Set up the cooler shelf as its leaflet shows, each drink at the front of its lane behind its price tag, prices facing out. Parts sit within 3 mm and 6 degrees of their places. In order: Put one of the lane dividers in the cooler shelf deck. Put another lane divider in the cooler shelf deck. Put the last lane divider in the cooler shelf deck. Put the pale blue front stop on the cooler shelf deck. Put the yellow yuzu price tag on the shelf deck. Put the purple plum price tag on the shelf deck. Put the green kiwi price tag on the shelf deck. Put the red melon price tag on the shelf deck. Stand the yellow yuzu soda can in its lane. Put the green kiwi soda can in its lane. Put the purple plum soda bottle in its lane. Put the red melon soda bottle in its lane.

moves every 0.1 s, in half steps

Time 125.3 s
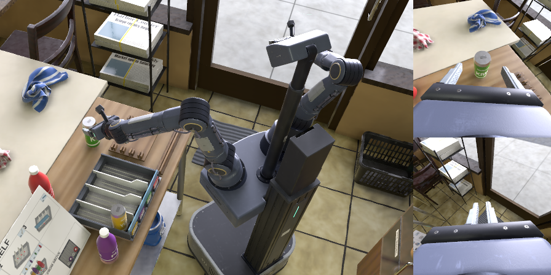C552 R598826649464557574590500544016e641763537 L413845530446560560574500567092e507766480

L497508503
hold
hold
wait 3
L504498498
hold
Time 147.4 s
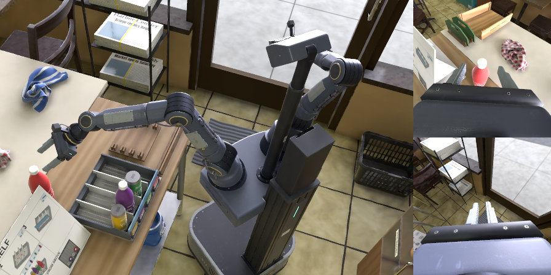C552 R598826649464557574590500544016e641763537 L379828471426558466459500591074e496769488

L502498499
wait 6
L504496500
hold
hold
hold
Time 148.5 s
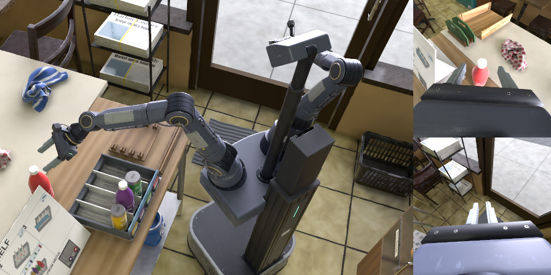C552 R598826649464557574590500544016e641763537 L379828471426558466459500591074e497769488

L486518493
L470536487
L459548481
L458542479
L462538479500498500500
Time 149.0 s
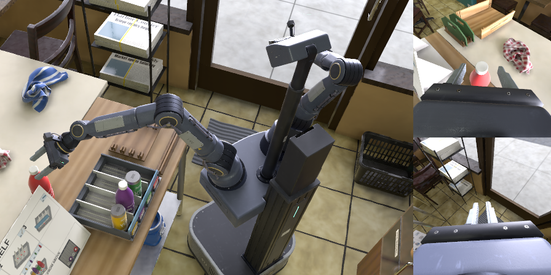C552 R598826649464557574590500544016e641763537 L370838468426558466458500591074e488775490

L469530483
L483514492
L496502495
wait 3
L503498501500500500460
L503498501500500500460
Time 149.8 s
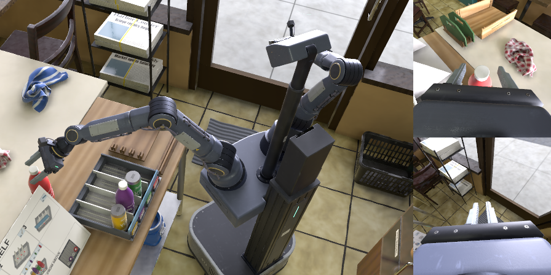C552 R598826649464557574590500544016e641763537 L366841466426558466458500591074e482779491

L502498499500500500460
hold
hold
L504498500500500500460
L504496500500500500460
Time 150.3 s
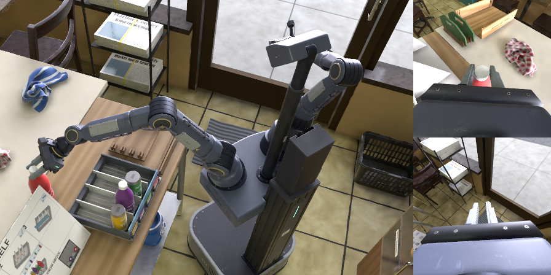C552 R598826649464557574590500544016e641763537 L366841466426558466458500591034e482779491

L502496499500500500466
hold
hold
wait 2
L504474500
L507450506
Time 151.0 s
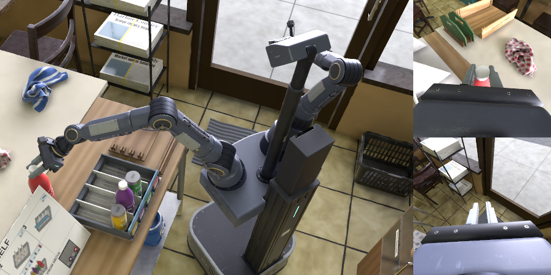C552 R598826649464557574590500544016e641763537 L366839466427559465458501591031e483778490

L524430524
L545426548
L563442568
L575462576
L582476575501498502500
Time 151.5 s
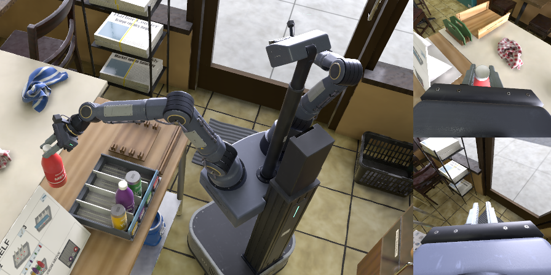C552 R598826649464557574590500544016e641763537 L380826481426558465458501591031e496770489

L585474569
L594472563
L599474555
L605474543
L607474534501498502500
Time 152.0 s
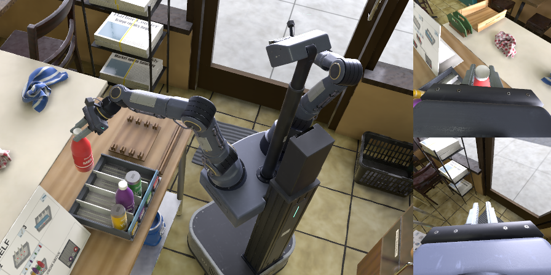C552 R598826649464557574590500544016e641763537 L405820495427558465457500590031e512764480

L610472521
L610472512
L614472500500498500500
L612476492
L614476480
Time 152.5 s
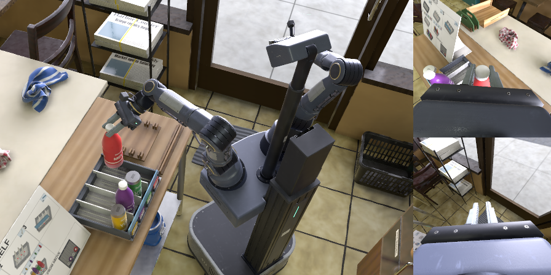C552 R598826649464557574590500544016e641763537 L434815496427558464456500590031e527766462

L608478472501498502500
L605482466e554540426
L593490468500498500500
L563508479
L535524489
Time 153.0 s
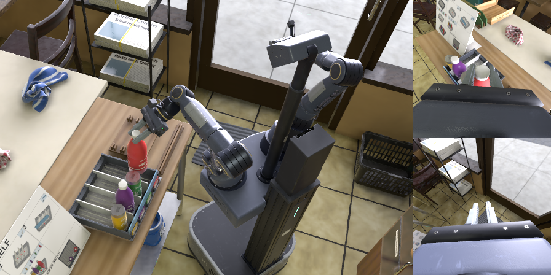C552 R598826649464557574590500544016e641763537 L456814489427558463455500589031e540775445

L510520498
hold
hold
hold
hold
L502520499
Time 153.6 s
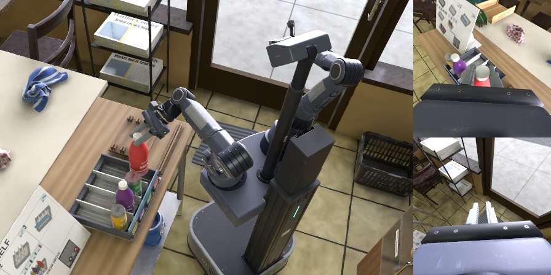C552 R598826649464557574590500544016e641763537 L456816489427558463455500589030e541775445

L502546499499500498500
L502566499
L503574501
L503564501
L503550501
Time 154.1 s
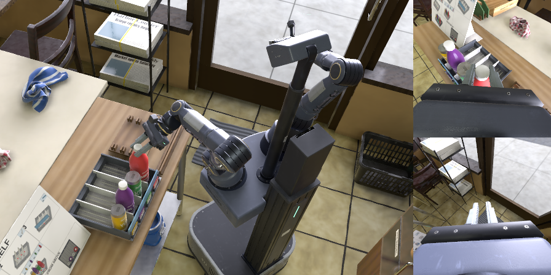C552 R598826649464557574590500544016e641763537 L456834489428558463455500589031e539773449

L503532501
L504520500
L504508500502500499500
L502500499
hold
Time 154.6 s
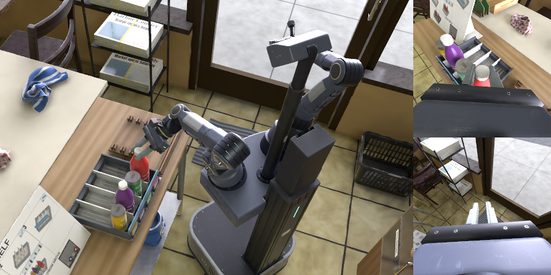C552 R598826649464557574590500544016e641763537 L456837489428559463455500589031e537771450

hold
L500502500500500500514
hold
hold
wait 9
L498500501
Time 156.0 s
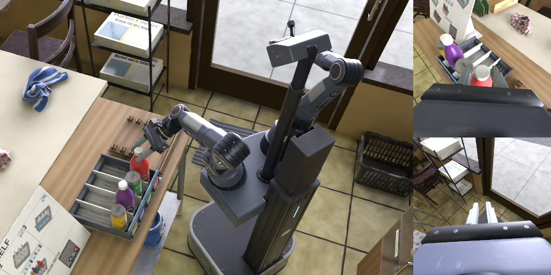C552 R598826649464557574590500544016e641763537 L456838489428559463455500589045e537771451

hold
hold
hold
L517482508
L532464514500502500500
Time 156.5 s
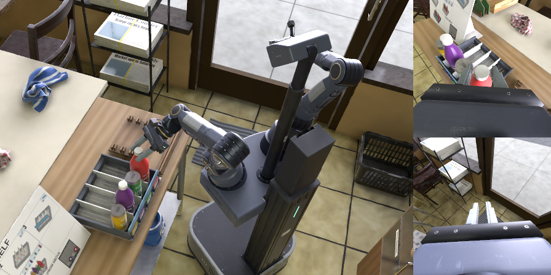C552 R598826649464557574590500544016e641763537 L457837490428559463455500589045e538772450

L535454520500508500500
L529452520500516500500e514532459
L514454527500526500500
L503462531500534500500
L493474543500538500500
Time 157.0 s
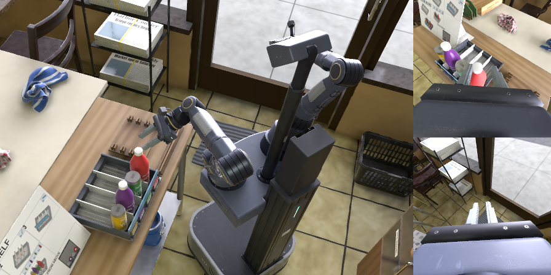C552 R598826649464557574590500544016e641763537 L463825496422559477472500596045e541779440

L485482550501540502500
L479490555501542502500
L474494555500540500500
L468496556500540500500
L464496553501540502500
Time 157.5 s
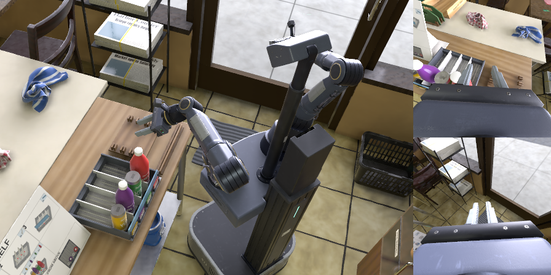C552 R598826649464557574590500544016e641763537 L457823510419558506507500600045e538783436

L463496549501542502500e473514488
L462496543501540502500e468514488
L459496540501540502500
L458496538500538500500
L465498531502532499500
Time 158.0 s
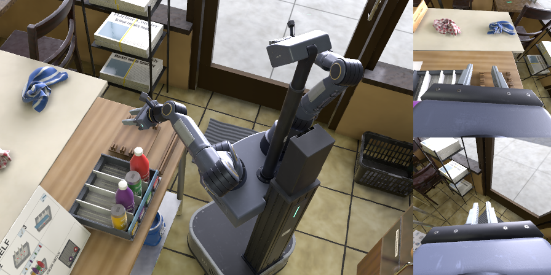C552 R598826649464557574590500544016e641763537 L446822522426558535543500590045e529785434

L475498522503524501500
L487498510501512502500
L497498503
hold
hold
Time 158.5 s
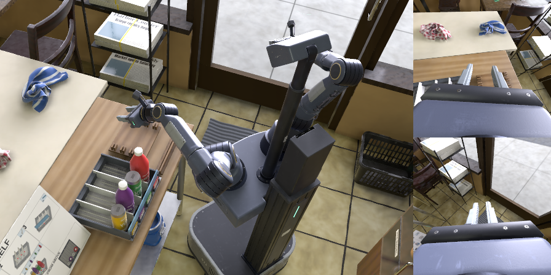C552 R598826649464557574590500544016e641763537 L443822525430557543552500585045e526786434

hold
hold
hold
hold
hold
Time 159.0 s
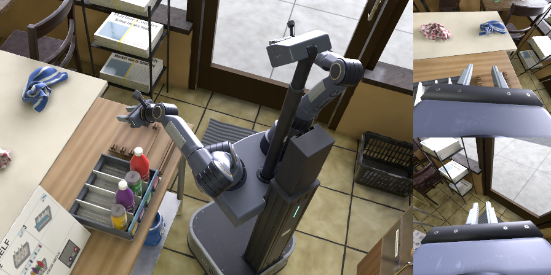C552 R598826649464557574590500544016e641763537 L443822525430557543552500585045e526786434

hold
hold
hold
hold
hold
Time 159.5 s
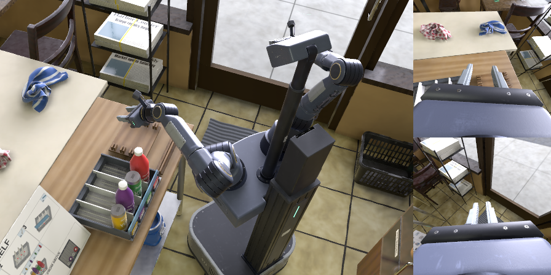C552 R598826649464557574590500544016e641763537 L443822525430557543552500585045e526786434

done
